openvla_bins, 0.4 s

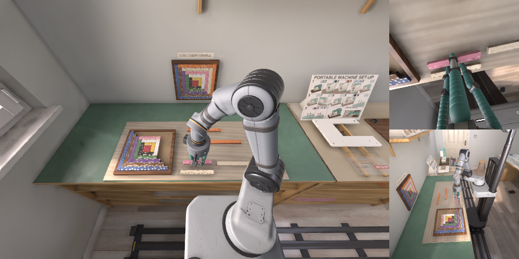R 16 171 726, 0 64 77, 86 -39 33, 32. Base. Head 0 50. Camera 1519, 0 -64 -77

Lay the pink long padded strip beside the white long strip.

95 103 124 128 85 75 49 128 128 128 128 128
